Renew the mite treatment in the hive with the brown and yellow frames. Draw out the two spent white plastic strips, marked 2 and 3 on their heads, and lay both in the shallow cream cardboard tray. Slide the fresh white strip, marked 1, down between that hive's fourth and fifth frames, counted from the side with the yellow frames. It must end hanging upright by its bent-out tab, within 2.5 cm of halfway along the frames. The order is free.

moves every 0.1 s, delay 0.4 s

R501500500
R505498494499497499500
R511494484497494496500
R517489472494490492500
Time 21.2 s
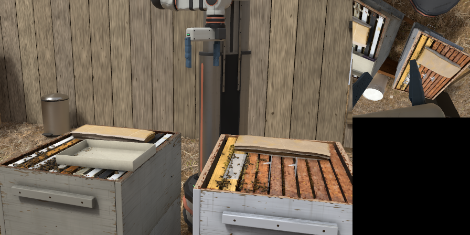C513 R531535577500600500589500545096e485475627

R521486462492485489500
R524482455490482487500
R526479450488480485500
R526478450487480484500
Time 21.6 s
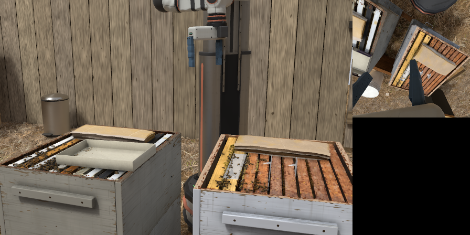C513 R534533572505600497586497551096e488477626

R526477452487481484500
R524476455487482484500
R523477457486482484500
R520479462487484485500
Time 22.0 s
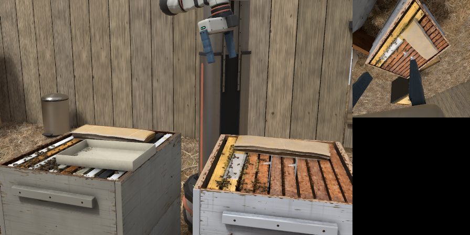C513 R544525552528595488566490574096e494481619

R517480469488487487500
R513484477490490490500
R510489485493493493500
R506493492496497495500
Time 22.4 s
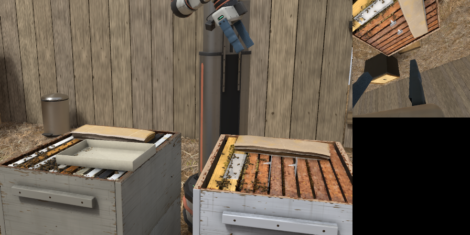C513 R554515532554582484539492592096e505483608

R502497497498500498500
hold
hold
hold
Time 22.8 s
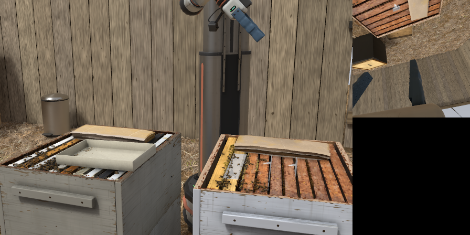C513 R560510523567572484524499597096e513481600

hold
R501499502
hold
R501499502
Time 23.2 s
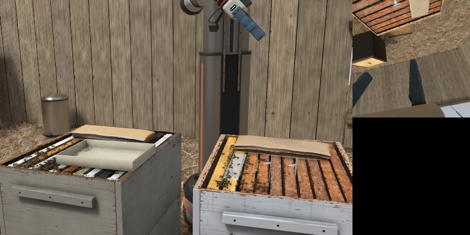C513 R560509522568571483525500597096e513481599

hold
hold
hold
R501502501
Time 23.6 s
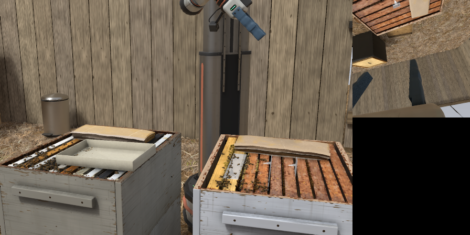C513 R560509523568571483525500597096e513481600

R501505501e499506500
R500509502e499511500
R500513501e499514500
R501517501e500517500
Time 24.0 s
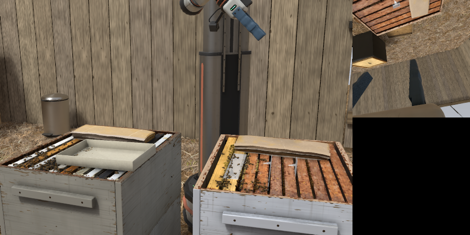C513 R560509523568571483525500597096e513481600

R501520501e500520500
R500523501e500521500
R500525501e501521501
R501522501e500520500
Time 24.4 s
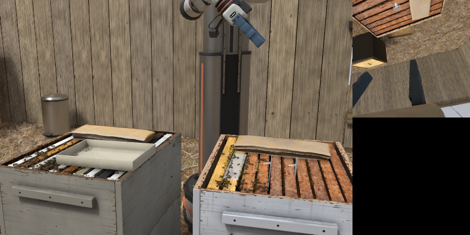C513 R560515523568571483525500597096e513485600

R501519501e500520500
R501518501e499520500
R500519501e499520500
R500520501e499520500
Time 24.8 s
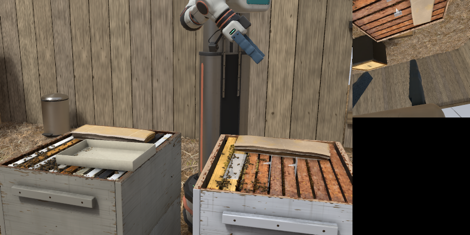C513 R560526523568571483525500597096e513495600

R500521501e500520500
R501519501e500519500
R501518501e499519500
R500519501e499520500
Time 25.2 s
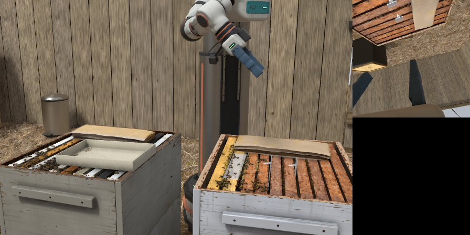C513 R560534523568571483525500597096e513504600

R500519501e499520500
R501520501e500520500
R501519501e500520500
R500520501e499520500
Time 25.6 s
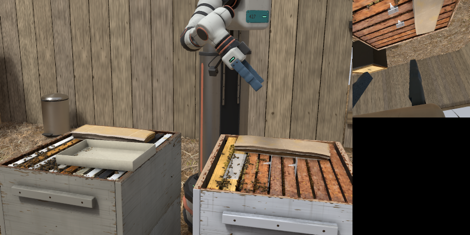C513 R560543523568571483525500597096e513513600

R500519501e499520500
R500520501e499520500
R501520501e500520500
R501519501e500519500
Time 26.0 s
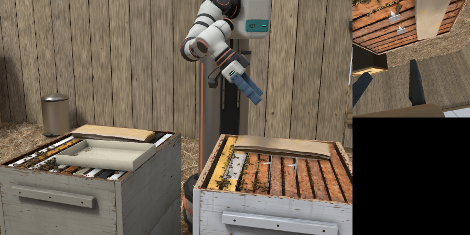C513 R560551523568571483525500597096e513522600

R501518501e500519500
R500518501e499519500
R500519501e499519500
R500519501e500519500
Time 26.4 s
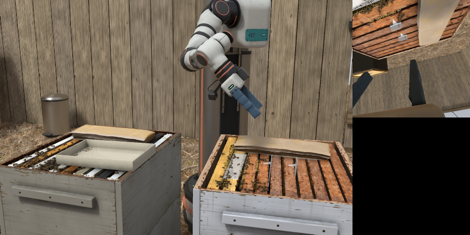C513 R560562523568571483525500597096e513531600

R501518501e500519500
R501518501e500519500
R500518501e500519500
R500519501e499519500
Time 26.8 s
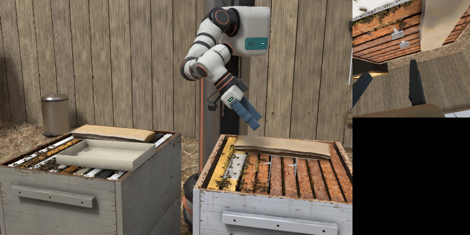C513 R560570523568571483525500597096e513540600

R500517501e499519499
R501514501e499518499
R501509501e499513499
R500505501e499507499
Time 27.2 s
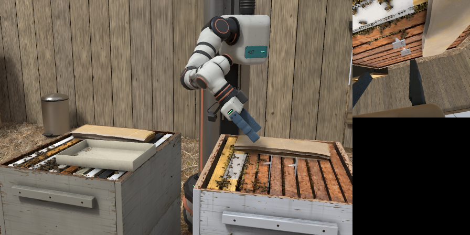C513 R560579523568571483525500597096e513549600

R500502501
hold
hold
hold
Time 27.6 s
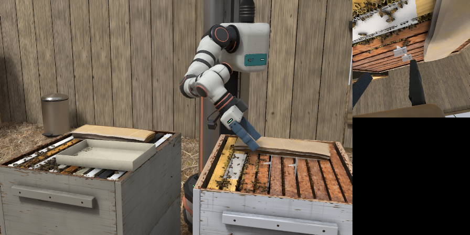C513 R560585523568571483525500597096e513556600

R506507498500499500461
R512514495
R515518493499500500500
R516519494
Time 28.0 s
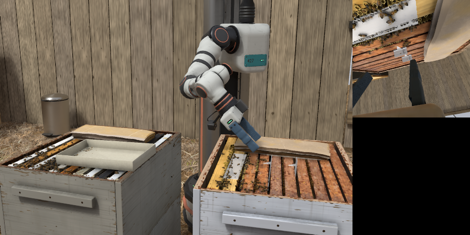C513 R560585523568571483525500597096e512557600

R514516495
R512512496
R510509497
R508507498
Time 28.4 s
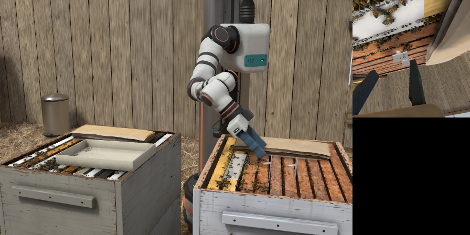C513 R565591520569571483524500597065e519559598

R504504500
R502501501
hold
hold
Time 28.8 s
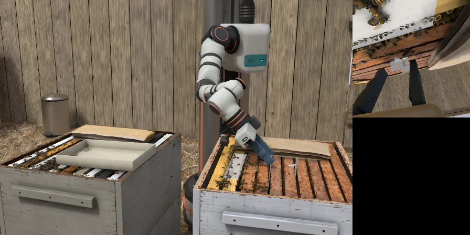C513 R570597519568571483524500597057e526560597

R500500501500500500473
hold
hold
hold
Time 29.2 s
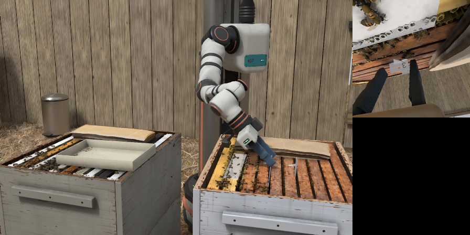C513 R571598518568571483524500597057e528560597

hold
hold
hold
hold
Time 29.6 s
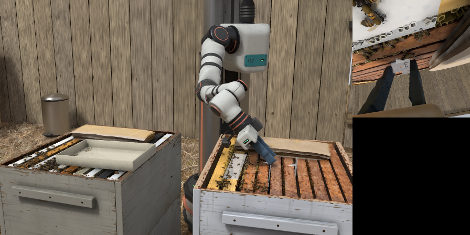C513 R571598518568571483524500597039e528560597

R500489501
R501478501
R501472501
R501470500500499500500
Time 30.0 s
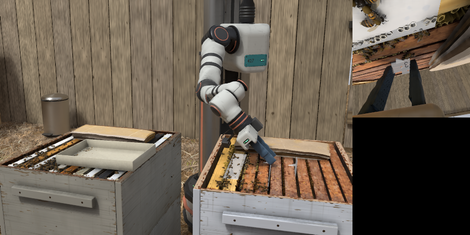C513 R571598518568571483524500597039e528560597

R501466500
R503462500500500500500
R503458501
R503455501
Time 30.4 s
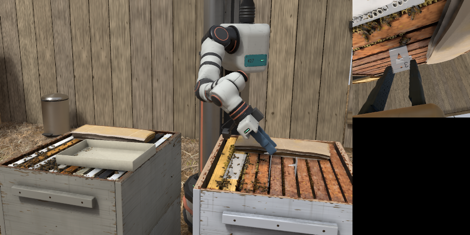C513 R571589518568571483524500597039e526559596

R503453500
R503453500
R502453500
R498456499499500502500
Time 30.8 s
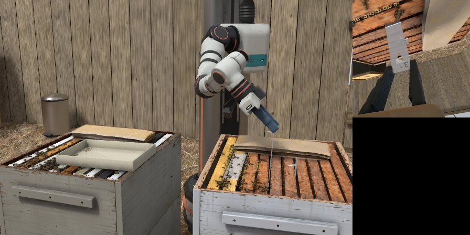C513 R572571518568571483525500597039e526555593

R479471492494500510500
R459487485489500518500
R448499480488501521500
R445507477488502521500
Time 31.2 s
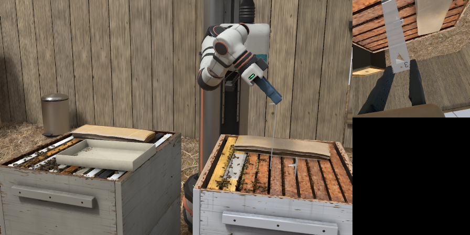C513 R572551518568572483524500597039e528547587

R445513475488501520500
R446517475489501519500
R445520478491501520500
R444521482492501521500
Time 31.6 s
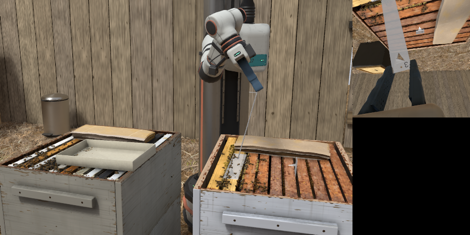C513 R554546510548583471522521595039e529539583

R442521488494502524500
R439520496497503526500
R439519504501505527500
R440520512504507526500
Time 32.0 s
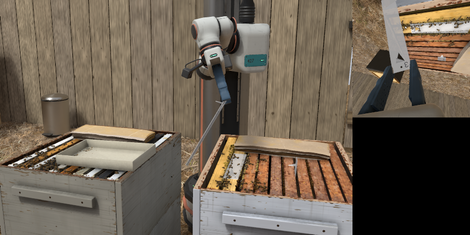C513 R530554500523588458514539591039e526537583

R443522519507509524500
R446525524509510522500
R450526527509510519500
R453527529509510516500
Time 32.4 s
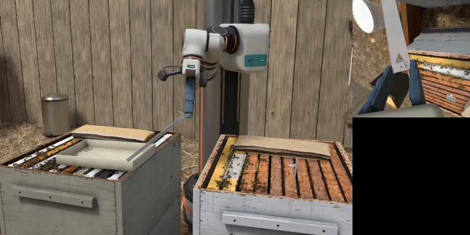C513 R504562498487589457504544590039e524538584

R458525528509509514500
R466520525508507511500
R476514520506505508500
R484509514503504506500
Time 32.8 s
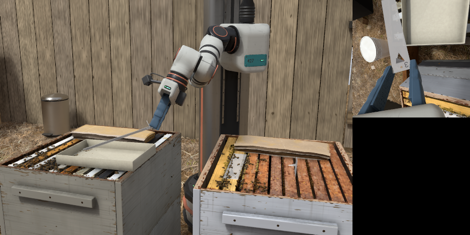C513 R481574509455585473506533594039e520543587

R492505508502502503500
hold
hold
hold
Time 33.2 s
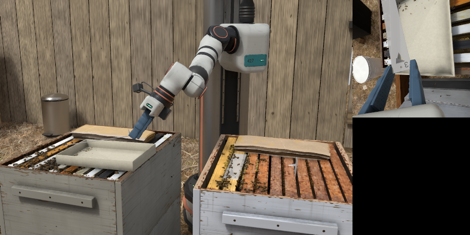C513 R467582518442580487512525596039e517546590

R500508502
R500517503499500500500
R501520503
R501520502
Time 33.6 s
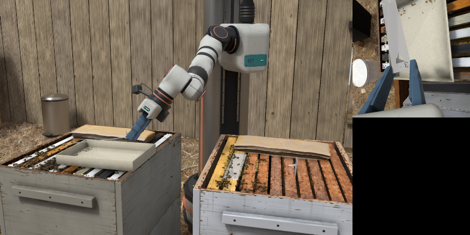C513 R466583519440579488512524596039e516546590

R501517502
R501513501
R500506501
R501501501500500500510
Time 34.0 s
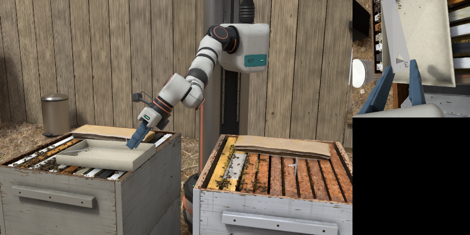C513 R466590519440579488512524596039e517549591

R501500501500500500509
hold
hold
hold
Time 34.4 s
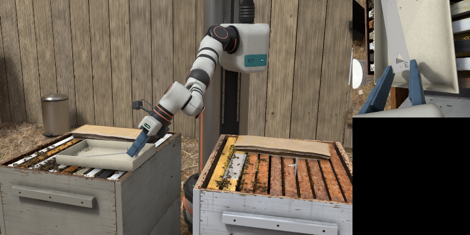C513 R466595520440579488512524596039e518549591

hold
hold
hold
R500488502
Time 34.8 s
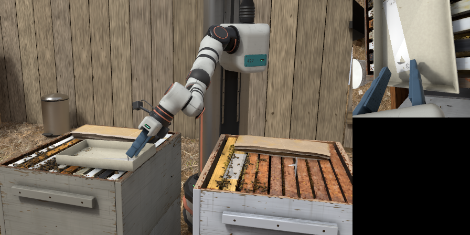C513 R466595519440579488512524596048e519549591

R503478503499500499500
R513474502499500495500
R526476499499500491516
R541484496499500485500
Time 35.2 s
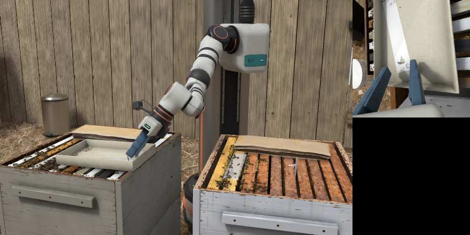C513 R466595520440579488512524596048e519549591

R554493494499499480500
R560498494500499478500
R561501496500498477500
R561503497499498477500
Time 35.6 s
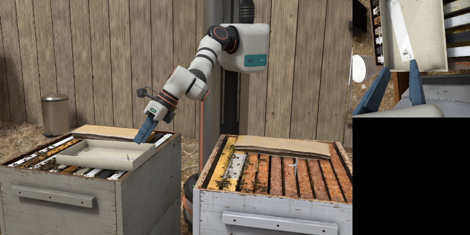C513 R474584519448584486514525596053e515550592

R561505497499499477500
R562506497499499477500
R562505499500499477500
R561503500500499478500
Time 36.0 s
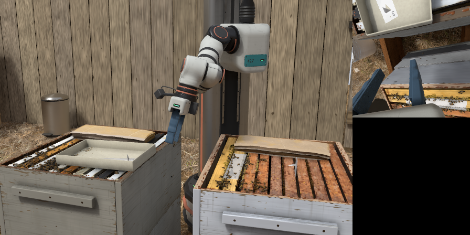C513 R500584517478596484519520596064e519549590

R562502500499499478500
R561501501499499477500
R561499502499498477500
R561499503498498478500
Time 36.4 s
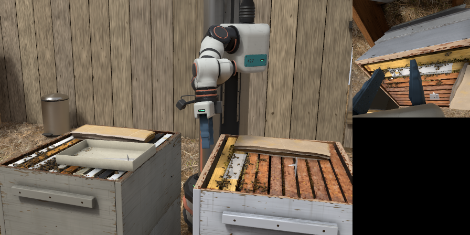C513 R526587516511598483523514596064e523551590

R559499504499499479500
R552499505499500480500
R543498504499500483500
R532498504500500487500
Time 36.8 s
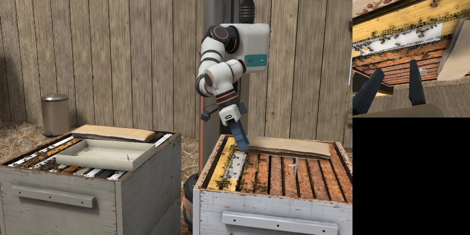C513 R553587516542589483524507597064e526554592

R522498503500500491500
R511499502
hold
hold
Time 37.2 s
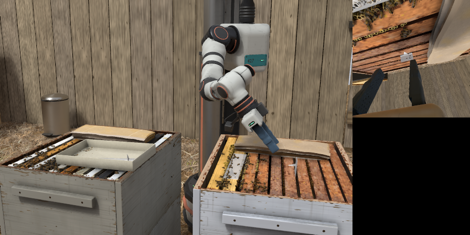C513 R574587517564575483524502597064e530558594

hold
R506505498500500499493
R512511496
R515514495
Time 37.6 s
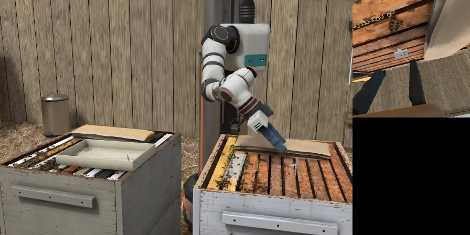C513 R578587518568571483524501597064e532559595

R515514495
R513512496
R510509497
R509508498500501500500
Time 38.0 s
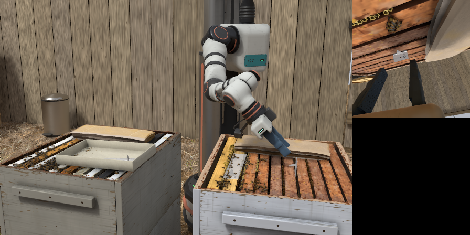C513 R580589517569571483524500597057e535559594

R508507498
hold
R501500500
hold
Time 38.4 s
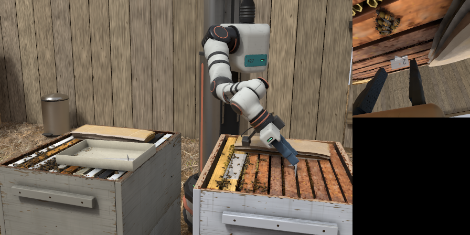C513 R586595515569571483524500597057e541557592

hold
R500499501500500500473
hold
hold
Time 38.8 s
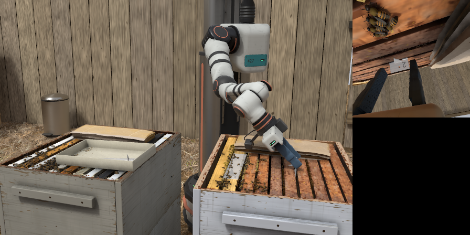C513 R588597514569571483525500597057e543556592

hold
hold
hold
R501489501
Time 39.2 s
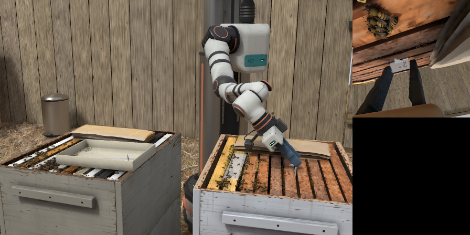C513 R588597514569570483525500597039e543556592

R501479501500499501500
R501473502
R502471501
R502468501
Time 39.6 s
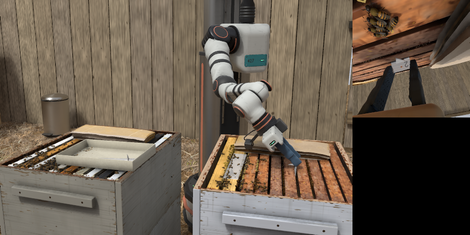C513 R588597514569571483525499597039e543556592

R503463501
R503459501
R502456501
R502455501
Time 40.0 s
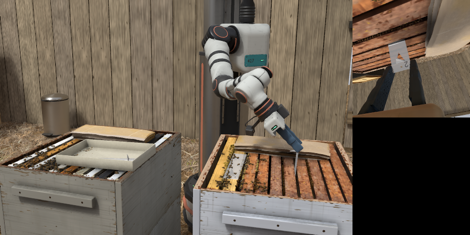C513 R589585514568571483524500597039e542555591

R503454500
R503454500
R499457500499500502500
R481469497496501508500
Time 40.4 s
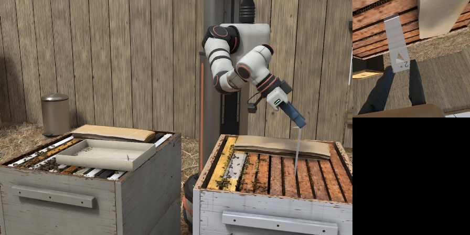C513 R589567514568571483524500597039e543551588

R461483493494503515500
R447496491493505520500
R441504492494507523500
R439511492496508524500
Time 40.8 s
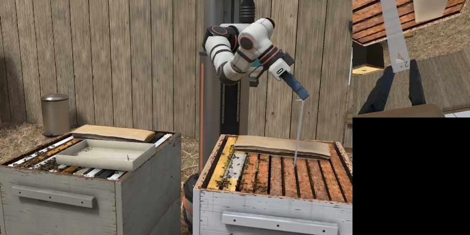C513 R589548513566573482524502597039e546542584

R440516494498509524500
R440518496500510525500
R439518499502509525500
R439515503504508524500
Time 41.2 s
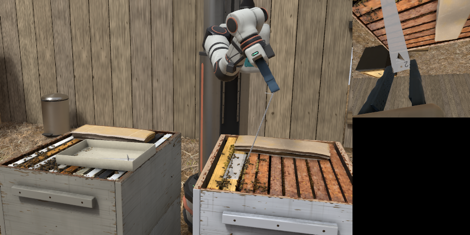C513 R568546510544585471529517594039e542538582

R439513507506507522500
R441512512508505519500
R442511515510504517500
R443513517511504515500
